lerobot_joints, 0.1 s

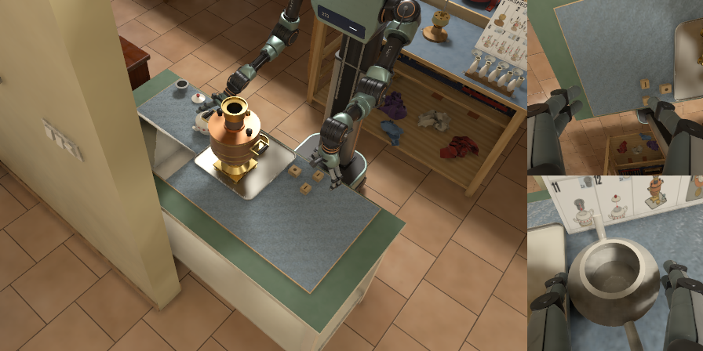R joints 0 8 77 -10 -31 114, 572 -342 55, 72 -18 -67, -25 -97 0, 126, tips 0 -75 146, 12 74 147, -12 74 147. L joints 56 10 52 6 -108 68, 660 332 312, 1 1 -100, -27 -96 -1, 92, tips 0 55 145, 12 -55 146, -12 -54 147. Torso joints 860. Base. Camera 1623 794 1664, -48 -37 -80, -64 77 4
{"right_j1.pos": -0.1, "right_j2.pos": 8.3, "right_j3.pos": 77.1, "right_j4.pos": -9.6, "right_j5.pos": -31.0, "right_j6.pos": 114.3, "right_grip.pos": 100, "right_thumb_x.pos": 0.0, "right_thumb_y.pos": -75.0, "right_thumb_z.pos": 145.7, "right_index_x.pos": 11.5, "right_index_y.pos": 74.3, "right_index_z.pos": 146.8, "right_middle_x.pos": -11.5, "right_middle_y.pos": 74.1, "right_middle_z.pos": 146.8, "left_j1.pos": 55.8, "left_j2.pos": 10.0, "left_j3.pos": 52.4, "left_j4.pos": 5.6, "left_j5.pos": -107.9, "left_j6.pos": 67.9, "left_grip.pos": 73, "left_thumb_x.pos": 0.0, "left_thumb_y.pos": 55.1, "left_thumb_z.pos": 145.3, "left_index_x.pos": 11.5, "left_index_y.pos": -54.7, "left_index_z.pos": 146.1, "left_middle_x.pos": -11.5, "left_middle_y.pos": -54.2, "left_middle_z.pos": 146.6, "t1.pos": 859.8, "forward.pos": 0.0, "left.pos": 0.0, "turn_left.pos": 0.0}

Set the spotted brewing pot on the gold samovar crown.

{"right_j1.pos": 0.0, "right_j2.pos": 8.3, "right_j3.pos": 77.0, "right_j4.pos": -9.7, "right_j5.pos": -30.9, "right_j6.pos": 114.3, "right_grip.pos": 100, "right_thumb_x.pos": 0.0, "right_thumb_y.pos": -73.0, "right_thumb_z.pos": 145.7, "right_index_x.pos": 11.5, "right_index_y.pos": 72.2, "right_index_z.pos": 146.8, "right_middle_x.pos": -11.5, "right_middle_y.pos": 72.1, "right_middle_z.pos": 146.8, "left_j1.pos": 55.9, "left_j2.pos": 10.0, "left_j3.pos": 52.3, "left_j4.pos": 5.6, "left_j5.pos": -107.9, "left_j6.pos": 67.9, "left_grip.pos": 73, "left_thumb_x.pos": 0.0, "left_thumb_y.pos": 55.6, "left_thumb_z.pos": 145.3, "left_index_x.pos": 11.5, "left_index_y.pos": -54.9, "left_index_z.pos": 146.3, "left_middle_x.pos": -11.5, "left_middle_y.pos": -54.7, "left_middle_z.pos": 146.6, "t1.pos": 859.8, "forward.pos": -0.1, "left.pos": 0.0, "turn_left.pos": 0.0}
